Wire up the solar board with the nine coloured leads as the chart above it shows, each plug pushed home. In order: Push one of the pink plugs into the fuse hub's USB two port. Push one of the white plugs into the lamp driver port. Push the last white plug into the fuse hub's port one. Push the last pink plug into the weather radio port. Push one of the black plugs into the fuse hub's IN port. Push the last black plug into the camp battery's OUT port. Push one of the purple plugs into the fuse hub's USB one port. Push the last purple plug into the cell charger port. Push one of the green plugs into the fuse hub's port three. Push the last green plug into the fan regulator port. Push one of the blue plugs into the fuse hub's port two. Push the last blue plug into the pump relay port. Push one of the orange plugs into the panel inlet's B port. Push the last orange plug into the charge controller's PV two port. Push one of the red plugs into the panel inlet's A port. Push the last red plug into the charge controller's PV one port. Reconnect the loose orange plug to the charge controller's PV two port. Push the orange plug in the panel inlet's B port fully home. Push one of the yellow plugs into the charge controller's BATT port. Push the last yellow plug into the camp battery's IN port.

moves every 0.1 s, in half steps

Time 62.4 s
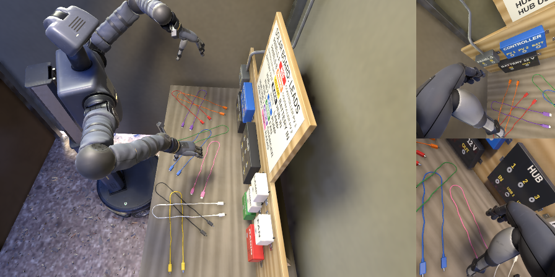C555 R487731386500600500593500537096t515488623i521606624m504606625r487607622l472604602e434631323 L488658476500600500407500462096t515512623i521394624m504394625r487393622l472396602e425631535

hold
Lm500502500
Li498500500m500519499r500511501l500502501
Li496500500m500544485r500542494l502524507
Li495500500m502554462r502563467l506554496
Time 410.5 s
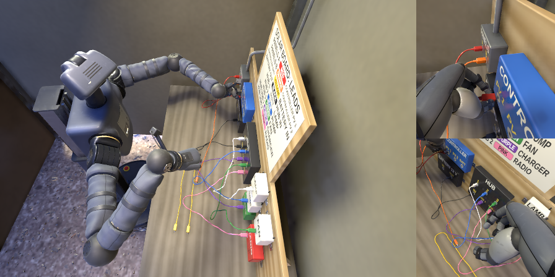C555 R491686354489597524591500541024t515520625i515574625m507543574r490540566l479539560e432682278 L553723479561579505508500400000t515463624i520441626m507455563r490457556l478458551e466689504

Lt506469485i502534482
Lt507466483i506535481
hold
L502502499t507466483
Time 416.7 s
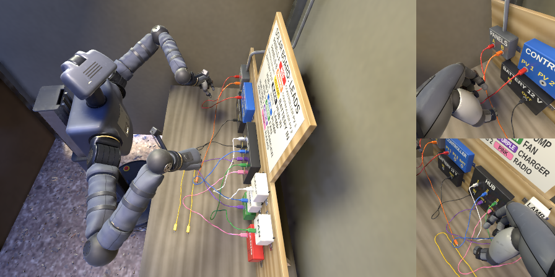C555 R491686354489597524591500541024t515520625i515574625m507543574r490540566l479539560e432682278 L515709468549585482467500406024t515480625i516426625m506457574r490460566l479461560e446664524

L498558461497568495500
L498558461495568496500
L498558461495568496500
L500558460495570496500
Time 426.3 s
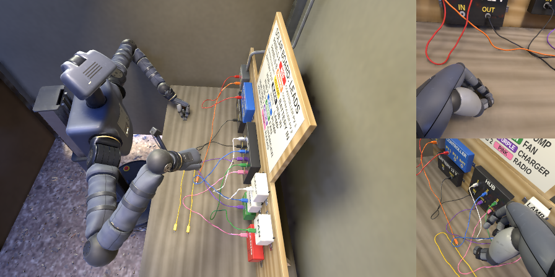C555 R491686354489597524591500541024t515520625i515574625m507543574r490540566l479539560e432682278 L477774477513575436402500480000t517458624i518448626m506456568r490459560l479460554e393702550

Li501512495
Lm500500497r500499497l500499498
Lm500499498
L500500500t500488496m500499498
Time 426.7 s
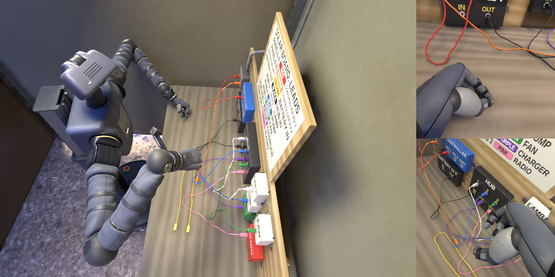C555 R491686354489597524591500541024t515520625i515574625m507543574r490540566l479539560e432682278 L477774477513576436402499480000t516458624i517448625m507456564r490458557l478458552e393702550

Ll500500499
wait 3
Lt500492497i502509497l500500501
Lt499504499i500497500m500500503r500502502l501501503
Lt499519500i499482501m500502508r500502506l501502507
Lt499525500i498473501m500501507l500502504
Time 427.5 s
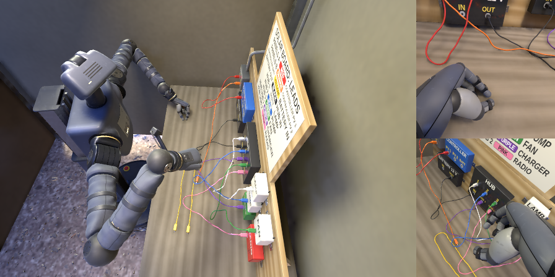C555 R491686354489597524591500541024t515520625i515574625m507543574r490540566l479539560e432682278 L477773477513576436402499480005t516468624i516439626m507457569r490459560l479460556e393702550

Lt499523500i498478500
Lt499511500i498484499m500500502r500500502l500500502
Lt500502500m500500504r500500502
Lt500498501i499496499r500500502
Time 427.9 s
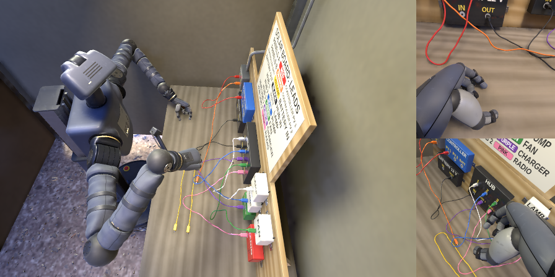C555 R491686354489597524591500541024t515520625i515574625m507543574r490540566l479539560e432682278 L477773477513576436402500480029t515483624i515421625m507457573r490460564l478460558e393702550

Lt500497500i499497499r500500503l501500502
Lt500493500i500504500m500500499r500500501l501500501
L499496503t500489499i501510500m500500497r500500498l501500498
L498482508501498502500t500488498i501513499
L498466518i501510499m500500497r500500497
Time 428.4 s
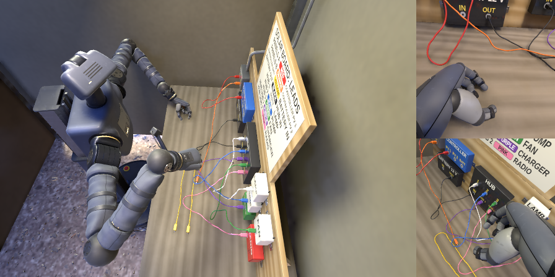C555 R491686354489597524591500541024t515520625i515574625m507543574r490540566l479539560e432682278 L477772478513576436402499480015t515473623i515429625m507457572r490460563l479460557e392701550

L493462533t500508501i500497501m500500502r500500502l500500502
L490464543i499494501r500500502l500500502
L492472539
L494482528t500503500m500500501r500500502l500500501
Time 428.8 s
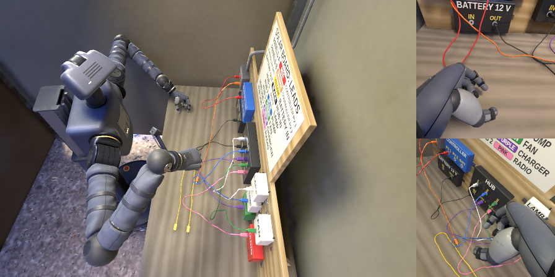C555 R491686354489597524591500541024t515520625i515574625m507543574r490540566l479539560e432682278 L475765486513576436402499479023t515480624i515427625m507457573r490460565l479460559e383695550

hold
hold
L502500499
hold
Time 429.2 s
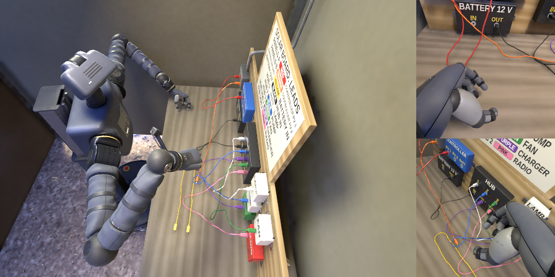C555 R491686354489597524591500541024t515520625i515574625m507543574r490540566l479539560e432682278 L475764487513576436402499479024t515480624i515426625m507457574r490460566l479461559e382694550

hold
L521498484503496501500t500495500i500504500
L546496465506494501500
L572492449508490502500i500504500
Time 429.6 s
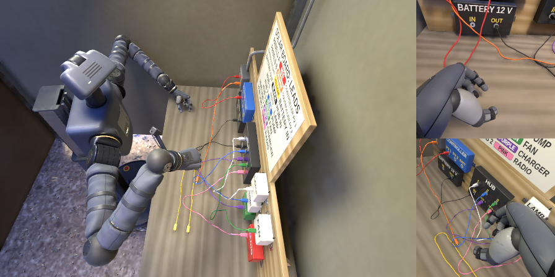C555 R490686354489597524591500541024t515520625i515574625m507543574r490540566l479539560e432682278 L480763484514577438403499477019t515477624i515429625m507457574r490460566l479461559e388697550

L587492439508488502500t500497500i500504500
L592490433510486501500t500497500i500504500
L592490433511486502500r500500499
L591490434511486502500r499500500e629524459
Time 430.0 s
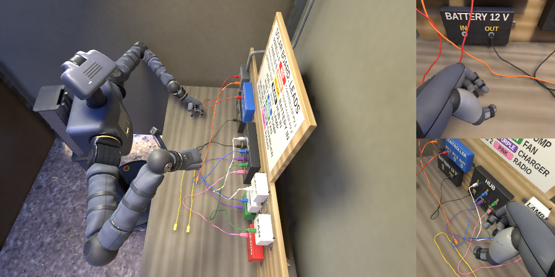C555 R491686354489597524591500541024t515520625i515574625m507543574r490540566l479539560e432682278 L499762470518581445405499468014t515474624i515433625m507457574r490460566l479461559e413705547

L591492434509486503500t500498500i500503500e623518451
L583504434509488503500t500494499i501507499m500500498r500500498l500500498
L569520438508490502500t500499500i500502500m500500501r501500500l500501500
L545540452t500502500i500497500r500500501
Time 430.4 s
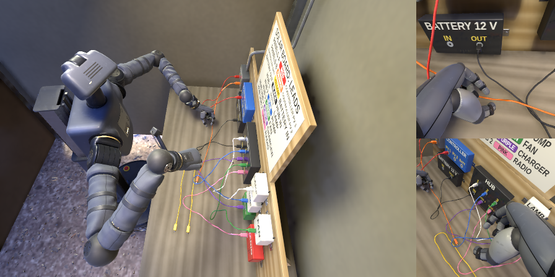C555 R491686354489597524591500541024t515520625i515574625m507543574r490540566l479539560e432682278 L517763457520585452408499460007t516470624i516438625m507457573r490460565l479461559e437710535

L523554466r500500501
L509552480500500500500
L502538492
L501520497
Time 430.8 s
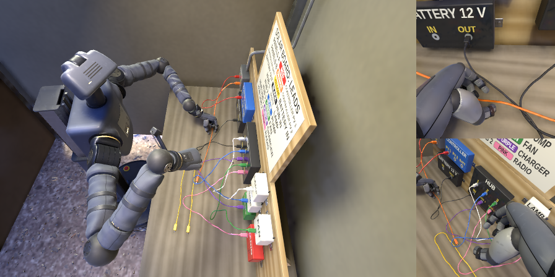C555 R491686354489597524591500541024t515520625i515574625m507543574r490540566l479539560e432682278 L520773452520586452409499459013t515473624i516433625m507457575r490460566l478461559e441716529

hold
hold
Lt500496499i500504499m500500499r500500499l500499499
L496502501t500492498i501508498m500500497r500500497l501499498
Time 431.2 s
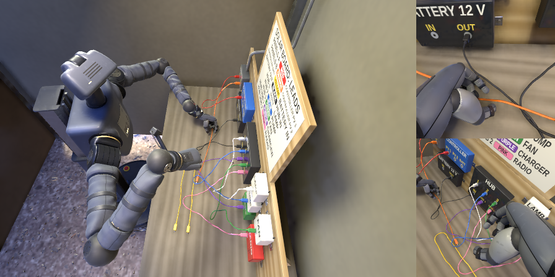C555 R491686354489597524591500541024t515520625i515574625m507543574r490540566l479539560e432682278 L520773452521585452409499459012t516472624i516434625m507457574r490460566l478461559e442717529

L476502506500504500500t500490498i501509498l501499497
L455502512500508500500m500500497r500500497
L442502517500510500500t499507502i499493502m499500502r500500502l500500502
L437500517501512502500t499512503r500500502l500500502
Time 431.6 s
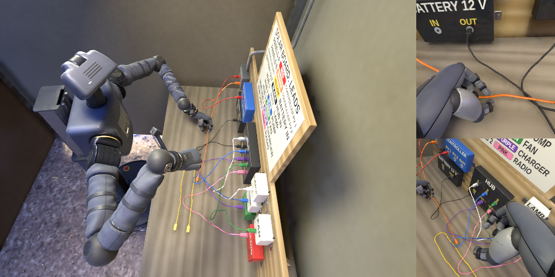C555 R491686354489597524591500541024t515520625i515574625m507543574r490540566l479539560e432682278 L510774454518586451406500465004t516466623i516438624m506457573r490460564l479460558e436716534

L459502510t498513503m500500502
Lt498510502i499497501m500500501r500500501l500501501
Li499498500
L502500499500500500500t498505501l500500501
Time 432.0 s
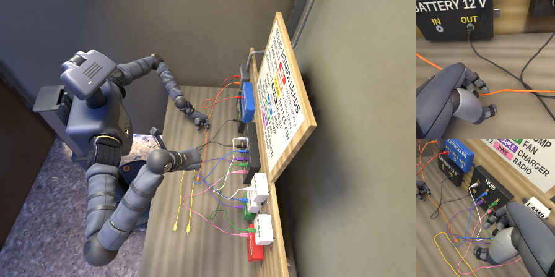C555 R491686354489597524591500541024t515520625i515574625m507543574r490540566l479539560e432682278 L507773455516586451406499467014t516474625i515434625m506457574r490460566l479461559e432715536

Li499498500
L500502500t498503500
Lt498501500i500501500
hold
Lt498500500
L484502505500504500500t498499500
L461504513500508500500
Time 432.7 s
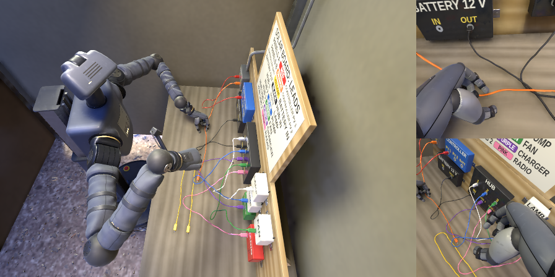C555 R491686354489597524591500541024t515520625i515574625m507543574r490540566l479539560e432682278 L506773455516586451405499468015t516475625i515434625m506457574r490460566l479461560e431715537

L445504522500510500500t497499499
L437504524501512502500
L435504525501512502500
L436504527500512500500
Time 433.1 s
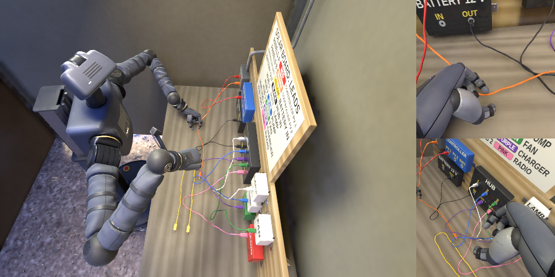C555 R491686354489597524591500541024t515520625i515574625m507543574r490540566l479539560e432682278 L493773460512586450403499476012t515472624i515433625m506457574r490460566l479461560e420712543

L439506530500514500500
L438506533501514502500
L439506535501514502500
L440506537501512502500t498503501
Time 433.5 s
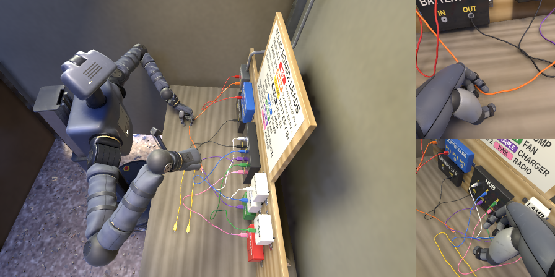C555 R491686354489597524591500541024t515520625i515574625m507543574r490540566l479539560e432682278 L481773466507586450401500485013t515472624i515432626m506457574r490460566l479461560e406707548

L440506539501512502500i500503500
L441506541501514502500
L442506543499514503500i499505499
L442508543499512503500i500508498
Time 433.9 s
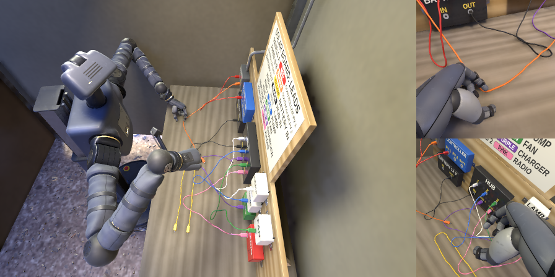C555 R491686354489597524591500541024t515520625i515574625m507543574r490540566l479539560e432682278 L469773475503587450400500494017t514474625i514426627m506457574r490460566l479461560e391699550

L444508539499512503500t499501500i500512498
L449508531501510504500i501516497
L463508520501508504500i502522497
Lt501499500i503527496
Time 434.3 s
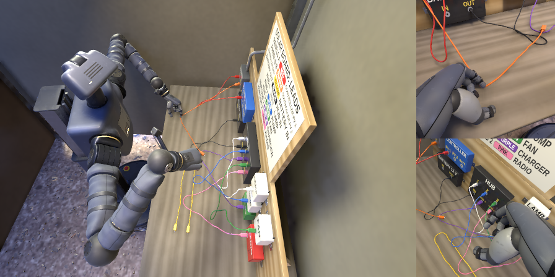C555 R491687354489597524591500541024t515520625i515574625m507543574r490540566l479539560e432682278 L461773482500587450400501501022t513474625i513418626m506457574r490460566l479461560e380694549

L487510499i504530495
Li505532494
Lt501499500i505534493
Li505535492
